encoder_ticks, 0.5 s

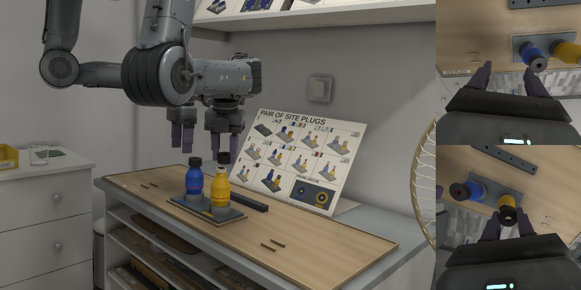R joints -21 8 -12 119 -66 -83 -131, 267 -124 180, 15 9 -99, 52 -85 0, 36. L joints -16 -3 -18 109 -57 -99 -121, 270 64 170, -1 0 -100, -25 -97 0, 70. Torso joints 706. Base. Camera -390 -792 398, 67 71 -20, 73 -68 6
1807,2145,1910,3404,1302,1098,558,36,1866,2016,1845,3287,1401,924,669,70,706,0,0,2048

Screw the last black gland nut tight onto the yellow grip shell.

1808,2117,1920,3400,1274,1091,525,1,1793,2055,1947,3358,1567,981,941,70,706,0,0,2048
